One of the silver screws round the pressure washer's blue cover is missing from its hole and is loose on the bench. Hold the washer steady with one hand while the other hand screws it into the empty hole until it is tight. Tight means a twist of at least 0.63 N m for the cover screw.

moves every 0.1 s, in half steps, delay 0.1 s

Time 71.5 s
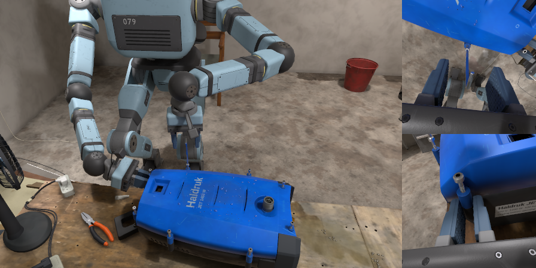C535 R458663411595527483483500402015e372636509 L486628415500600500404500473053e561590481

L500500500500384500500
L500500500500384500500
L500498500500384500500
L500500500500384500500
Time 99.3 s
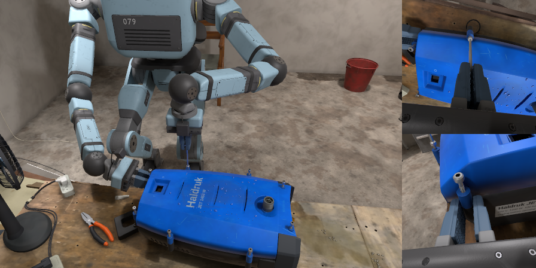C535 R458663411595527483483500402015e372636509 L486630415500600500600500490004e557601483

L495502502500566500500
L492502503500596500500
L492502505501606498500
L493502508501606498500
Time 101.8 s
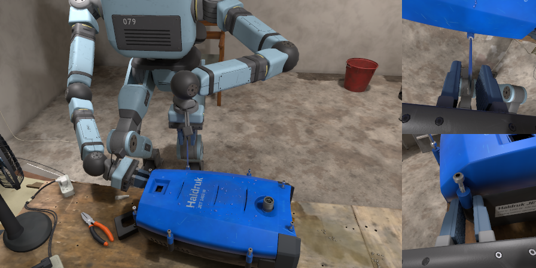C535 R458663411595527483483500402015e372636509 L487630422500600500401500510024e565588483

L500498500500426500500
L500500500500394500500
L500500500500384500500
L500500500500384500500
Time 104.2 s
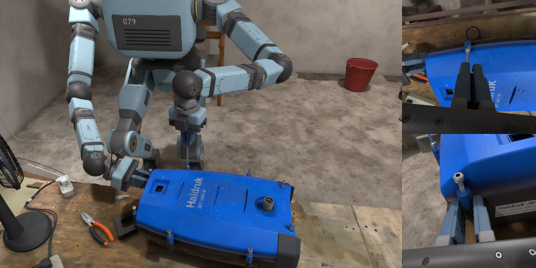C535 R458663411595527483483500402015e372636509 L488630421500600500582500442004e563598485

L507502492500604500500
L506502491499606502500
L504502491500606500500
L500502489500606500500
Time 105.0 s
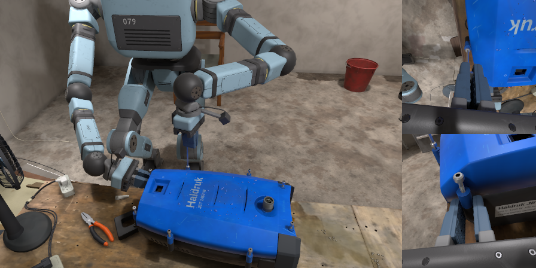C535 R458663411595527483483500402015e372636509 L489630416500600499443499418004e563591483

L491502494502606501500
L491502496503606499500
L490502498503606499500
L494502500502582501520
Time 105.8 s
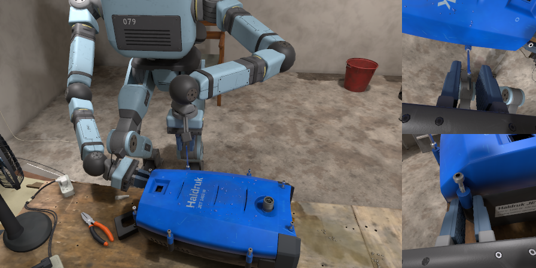C535 R458663411595527483483500402015e372636509 L486631415500600500401500510024e562588481

L500498500500426500500e496514500
L498500499500394500500
L500502500500384500500
L500498500500384500500
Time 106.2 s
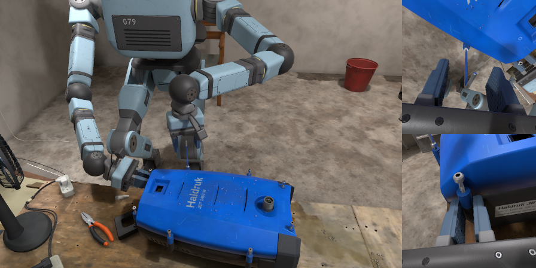C535 R458663411595527483483500402015e372636509 L486631415500600500412500452053e561591481

L500500500500384500500
L500500500500384500500
L500500500500384500500
L500500500500384500500
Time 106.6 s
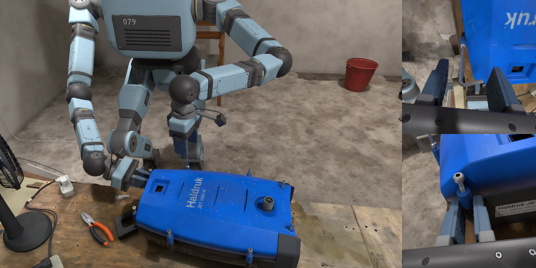C535 R458663411595527483483500402015e372636509 L486630415500600500482500402053e560594482

L500502500500384500500
L500500500498384499500e494520504
L500498500500384500500
L500500500500382500500
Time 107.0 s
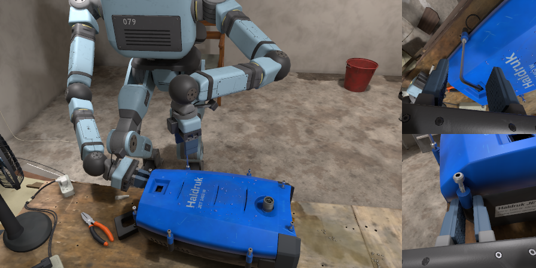C535 R458663411595527483483500402015e372636509 L486630415500600500566500425053e559598482

L500500500500382500500
L499500502500412500460
L500500500500458500460
L500500500500490500460
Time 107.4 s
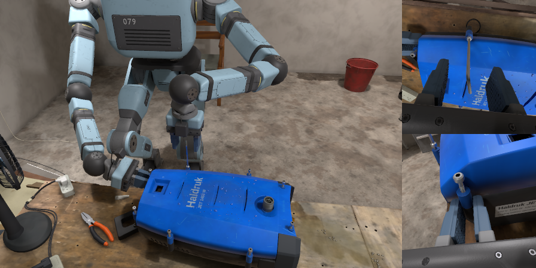C535 R458663411595527483483500402015e372636509 L486630415500600500599500488036e558601483

L500500500500500500475
hold
hold
L498500499500526500500
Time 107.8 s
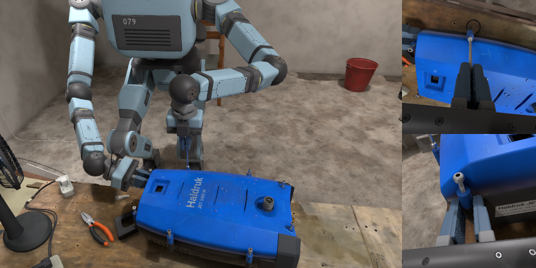C535 R458663411595527483483500402015e372636509 L486630415500600500600500490004e558601483

L493502502500566500500
L492502503500594500500
L492502505501606498500
L493502508501606498500e501488496
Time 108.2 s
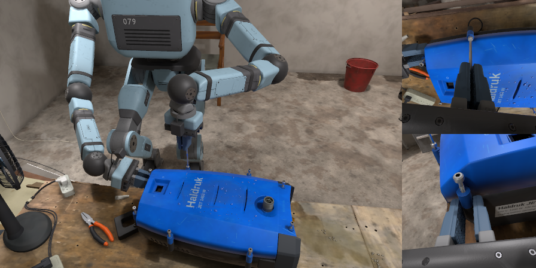C535 R458663411595527483483500402015e372636509 L484630416499600500582500443004e558598482

L494502509500606500500e503492499
L496502511500606500500
L497502512501606498500
L500502511501606498500
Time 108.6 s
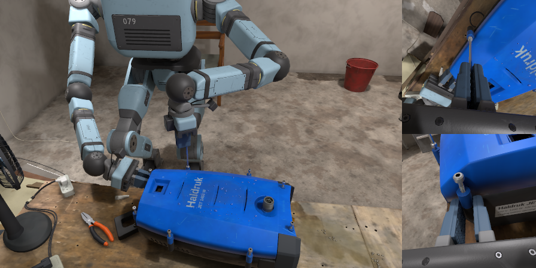C535 R458663411595527483483500402015e372636509 L483630418500600500517500401004e560595482

L502502511500606500500
L505502510500606500500
L505502510501604498500
L507502509501604498500
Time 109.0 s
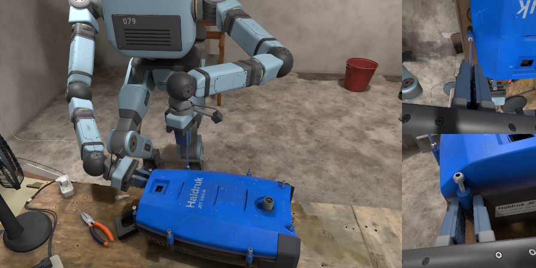C535 R458663411595527483483500402015e372636509 L484630420500600500442500418004e562592482

L508502507500606500500
L510502506500606500500
L511502504500606500500
L508502501503582499500
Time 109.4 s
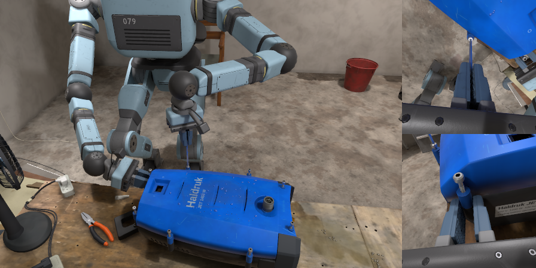C535 R458663411595527483483500402015e372636509 L486631421500600499402500482004e565589483

L504502501503542499500
hold
hold
L501502503502502501520
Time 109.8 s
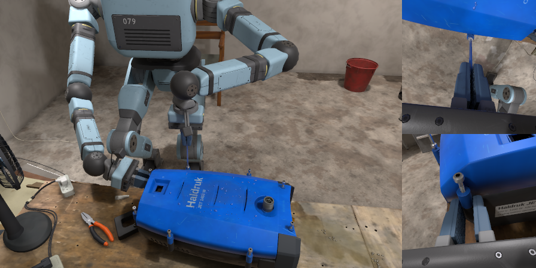C535 R458663411595527483483500402015e372636509 L486631421500600499400500509004e565588483

hold
hold
hold
L501498498500492500529
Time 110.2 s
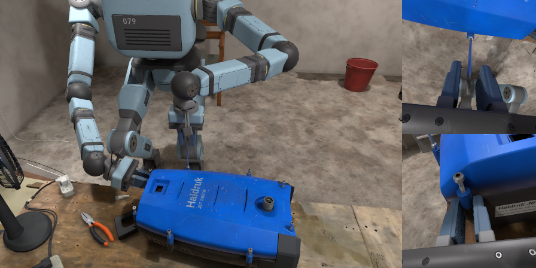C535 R458663411595527483483500402015e372636509 L487631422500600500401500510024e565588483

L501498498500450500500
L500500500500406500500
L500500500500388500500
L500500500500384500500
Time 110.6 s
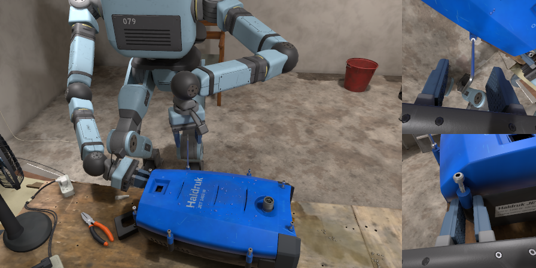C535 R458663411595527483483500402015e372636509 L487631421500600500412500453053e565590484

L500500500500384500500
L500500500500384500500
L500500500500384500500
L500500500500382500500e494524504
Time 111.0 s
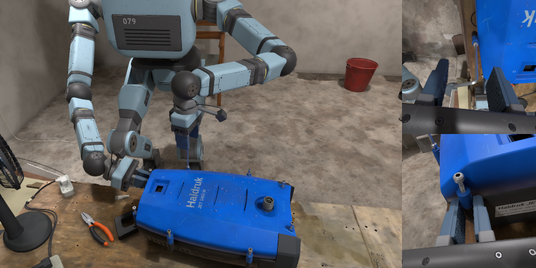C535 R458663411595527483483500402015e372636509 L487631421500600500482500402053e564593484

L498498499500382500500
L497500501500384500500
L500500500500384500500
L502500501500382500500
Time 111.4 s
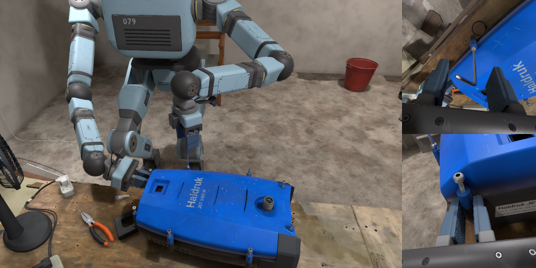C535 R458663411595527483483500402015e372636509 L486631421500600500566500425053e563598485

L500500500500384500500
L500500500500392500460
L500502500500432500460
L500500500501478498460
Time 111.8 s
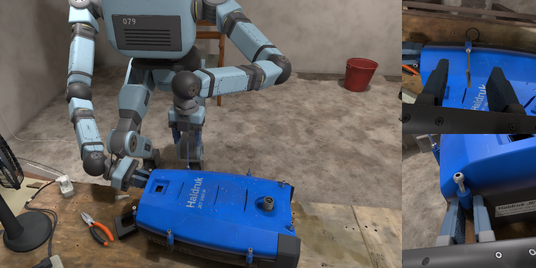C535 R458663411595527483483500402015e372636509 L487631421499600500599501489036e562601486

L500498500501498498464
hold
hold
L500500500500508500500
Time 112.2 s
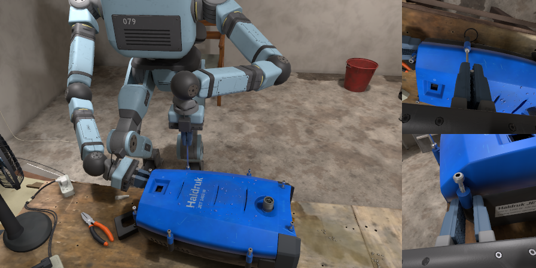C535 R458663411595527483483500402015e372636509 L487631421500600500600500490004e561601485

L504502500500544500500
L507502498500584500500
L510502495497602501500
L508502495499606502500
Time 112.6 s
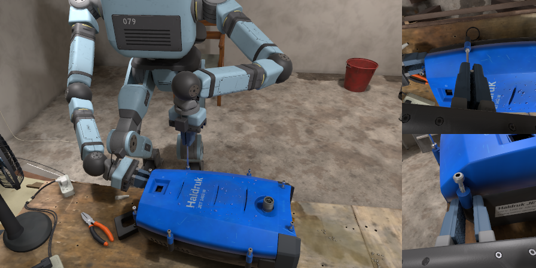C535 R458663411595527483483500402015e372636509 L488631421500600500582500443004e563598485

L507502492500608500500
L505502491500606500500
L504502491499606502500
L502502490499606502500
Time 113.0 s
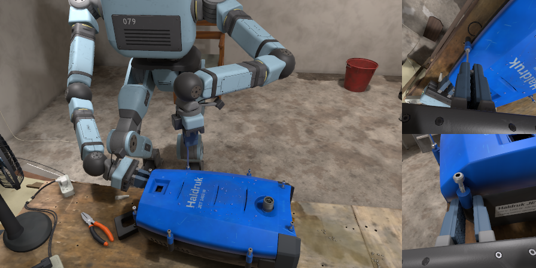C535 R458663411595527483483500402015e372636509 L489631419501600500518500402004e564594484

L500502489499606502500
L497502490502606501500
L495502492502606501500
L495502492501606503500
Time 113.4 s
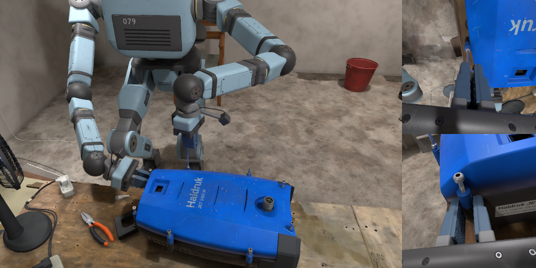C535 R458663411595527483483500402015e372636509 L488631416501600499443500418004e563591483

L494502493502606501500
L491502496502606501500
L490502498502606501500
L492502499502598501520
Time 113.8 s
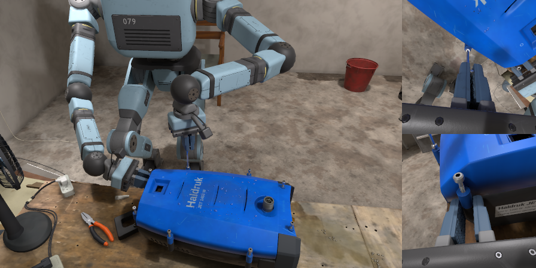C535 R458663411595527483483500402015e372636509 L486631415500600499402500483004e562588481

L494502500503562499500
L498502499503524499500
hold
L500500500502492501529
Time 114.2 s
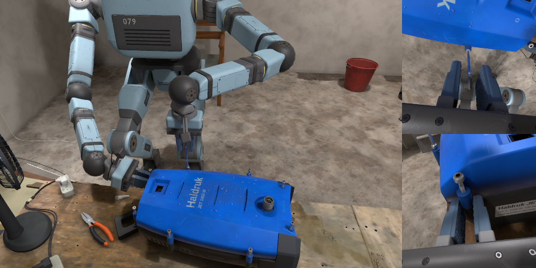C535 R458663411595527483483500402015e372636509 L486631415500600499401500511024e562587481

L500500500502450501500
L500500500500406500500e497518503
L500498500500388500500
L499500502500384500500
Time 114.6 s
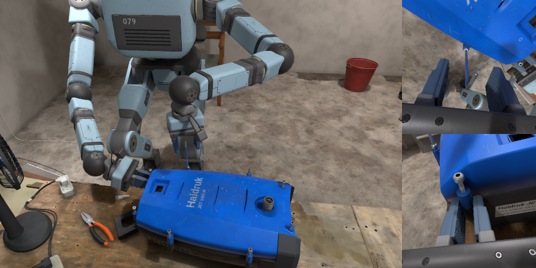C535 R458663411595527483483500402015e372636509 L486631415500600500412500453053e561590481

L500500500500384500500
L500500500500384500500
L500500500500382500500
L500500500500382500500
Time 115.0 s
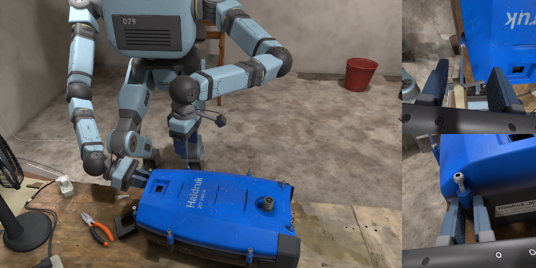C535 R458663411595527483483500402015e372636509 L486631415500600500482500402053e560593482

L500500500500384500500
L500500500500384500500
L500500500500384500500
L500500500500384500500
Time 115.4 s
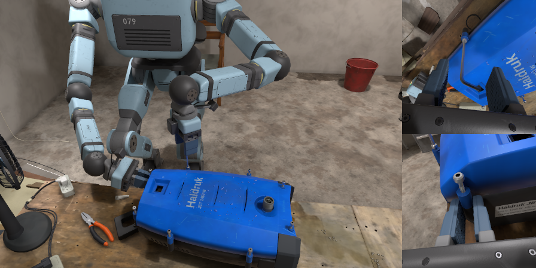C535 R458663411595527483483500402015e372636509 L486631415500600500566500425053e559597482

L500500500500384500500e492522503
L500500500500392500460
L500500500501432498460
L500498500501476498460
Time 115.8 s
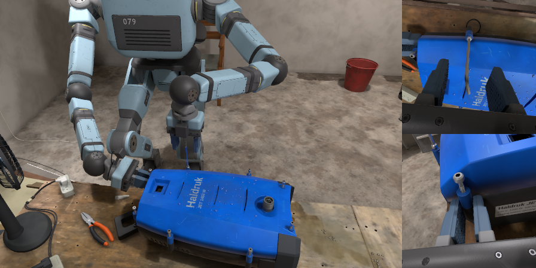C535 R458663411595527483483500402015e372636509 L486631415500600500599500488032e558601483

L500500500500498500469
hold
hold
L500502500500508500500
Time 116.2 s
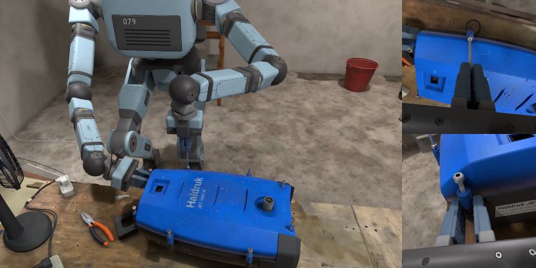C535 R458663411595527483483500402015e372636509 L486631415500600500600500490004e558601483

L495502502500544500500
L492504503500584500500
L492504505501604498500
L492504505501606498500
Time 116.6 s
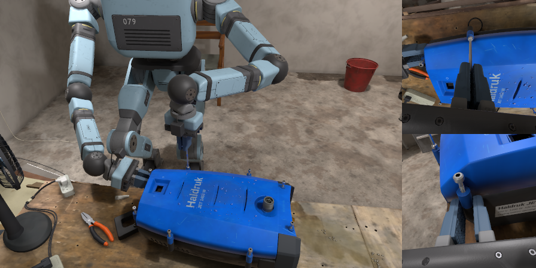C535 R458663411595527483483500402015e372636509 L484631416500600499582500442004e558598482

L493504508501606498500
L494504510501606498500
L496504511501606498500
L498504510501606498500
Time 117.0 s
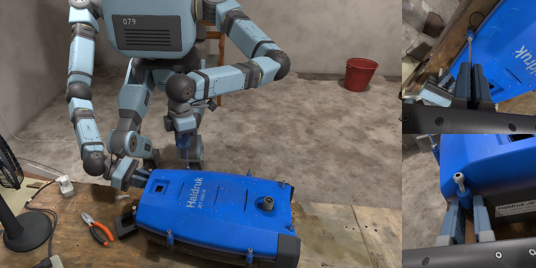C535 R458663411595527483483500402015e372636509 L483631418500600499517499401004e560595482

L502504511502606501500e509496504
L504504512500606500500
L505504510501606498500
L505504508501604498500
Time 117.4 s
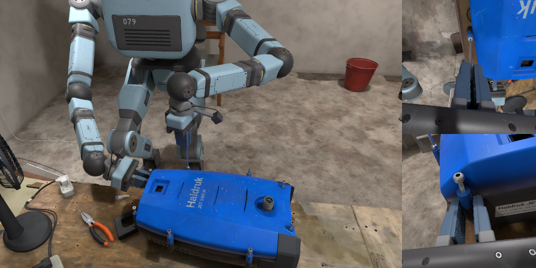C535 R458663411595527483483500402015e372636509 L484631420499600500442500418004e562593482

L508504507501606498500
L510502508500606500500
L510502506500606500500
L509502504500600500500
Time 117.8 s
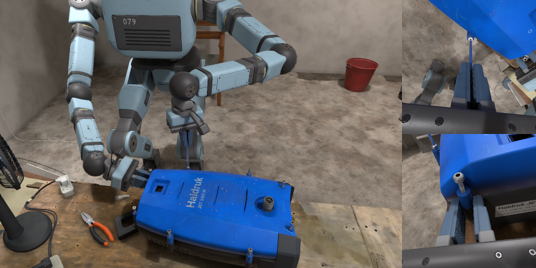C535 R458663411595527483483500402015e372636509 L486631421500600500402500483004e565590483

L506502502501562498500
L503502503501524498500
L501502503
hold
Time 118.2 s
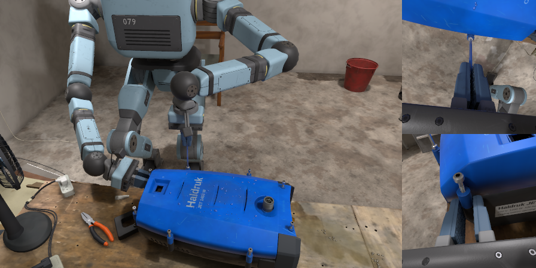C535 R458663411595527483483500402015e372636509 L486631421500600499400500510004e565588483

L499502502502502501520
hold
hold
hold
L501500498500492500529
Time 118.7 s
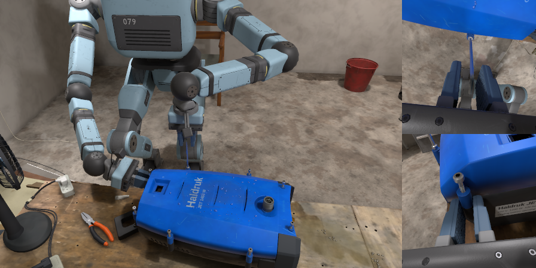C535 R458663411595527483483500402015e372636509 L486631422500600500401500510024e565589483

L501500498500450500500
L500498500500406500500
L500498500500388500500
L499500502500384500500
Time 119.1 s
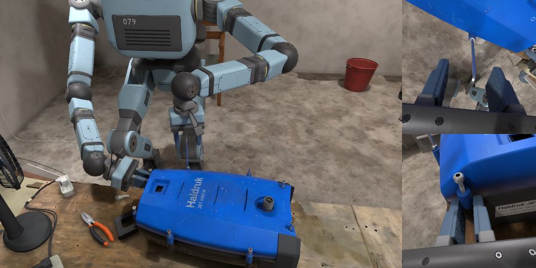C535 R458663411595527483483500402015e372636509 L486631421500600500407500463053e565590483

L500502500500384500500
L500500500500384500500
L500500500500384500500
L499500502500384500500
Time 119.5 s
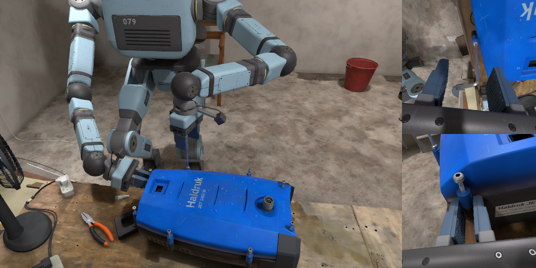C535 R458663411595527483483500402015e372636509 L486631421500600500471500404053e564594484

L500500500500382500500
L500500500500384500500
L500500500500384500500
L500500500500384500500
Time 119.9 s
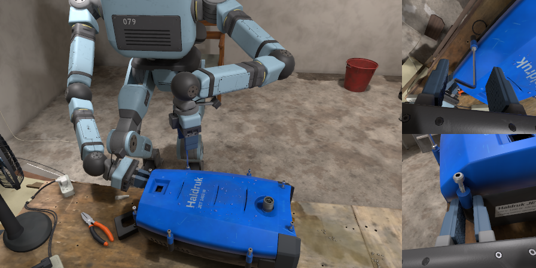C535 R458663411595527483483500402015e372636509 L486631421500600500557500418053e563597485

L500500500500382500500e492526505
L500500500500390500460
L500500500501434498460
L500500500501478498460
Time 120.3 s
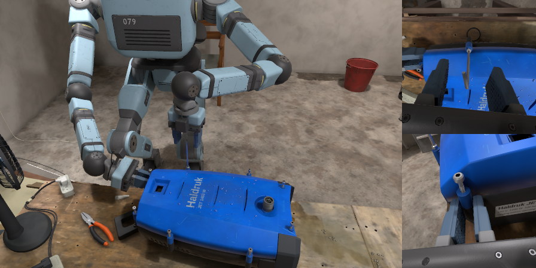C535 R458663411595527483483500402015e372636509 L487631421500600500599500486047e562601486

L500500500500496500464
hold
hold
hold
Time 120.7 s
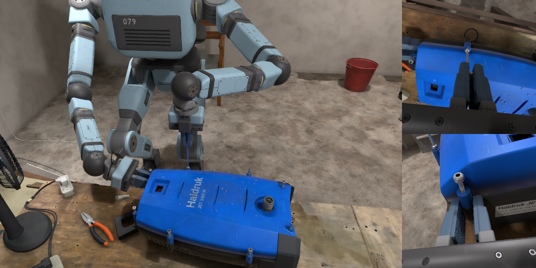C535 R458663411595527483483500402015e372636509 L487631421500600500600500490004e562602486

hold
L500500500500510500500
L504500500500546500500
L510502497500584500500
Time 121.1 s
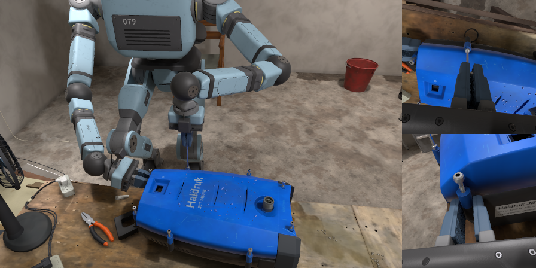C535 R458663411595527483483500402015e372636509 L487631421500600501597500477004e562601485

L510502495500602500500
L508502495499606502500
L507502492499606502500
L506502491500606500500
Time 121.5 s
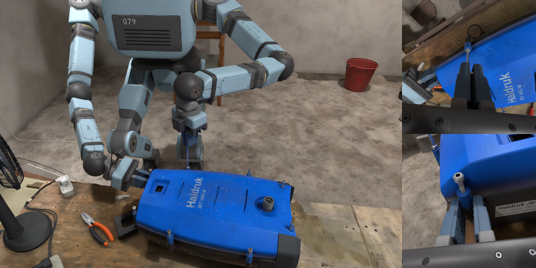C535 R458663411595527483483500402015e372636509 L489631420500600500553500416004e564596485

L504502491500606500500
L502502490500606500500
L500502489499606502500
L497502490502606501500
